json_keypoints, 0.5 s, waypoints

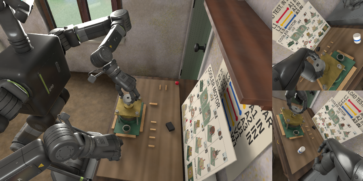R 394 -275 164, -1 0 -100, 81 58 -1, 9, tips 17 30 106, 18 65 108, 6 43 74, -10 40 66, -21 39 59. L 407 3 152, 6 5 -100, -94 33 -4, 36, tips 15 -22 124, 24 -71 125, 6 -73 125, -10 -43 56, -22 -41 51. Base. Camera 546 -530 744, -13 70 -70, 99 15 -3
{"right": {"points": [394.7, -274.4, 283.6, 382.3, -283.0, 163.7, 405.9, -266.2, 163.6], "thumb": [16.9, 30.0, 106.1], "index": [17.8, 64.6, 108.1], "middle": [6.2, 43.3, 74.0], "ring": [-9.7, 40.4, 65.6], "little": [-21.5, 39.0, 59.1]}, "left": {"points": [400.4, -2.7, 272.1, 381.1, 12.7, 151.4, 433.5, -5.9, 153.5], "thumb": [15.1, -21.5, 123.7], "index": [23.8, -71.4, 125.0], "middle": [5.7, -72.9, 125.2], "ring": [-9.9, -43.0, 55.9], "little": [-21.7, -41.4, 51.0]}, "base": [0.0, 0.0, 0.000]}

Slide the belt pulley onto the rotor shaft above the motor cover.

{"right": {"points": [394.8, -274.1, 283.7, 382.3, -282.8, 163.8, 406.0, -265.8, 163.6], "thumb": [17.0, 29.9, 106.2], "index": [18.4, 65.2, 108.1], "middle": [6.2, 43.3, 73.6], "ring": [-9.7, 40.4, 65.4], "little": [-21.0, 39.0, 58.8]}, "left": {"points": [400.2, -1.8, 264.4, 387.7, 11.2, 144.0, 426.3, -2.5, 145.5], "thumb": [18.2, -53.4, 112.8], "index": [21.6, -53.5, 120.1], "middle": [5.4, -53.8, 118.0], "ring": [-10.3, -42.4, 55.9], "little": [-21.0, -40.6, 51.8]}, "base": [0.0, -0.1, 0.000]}
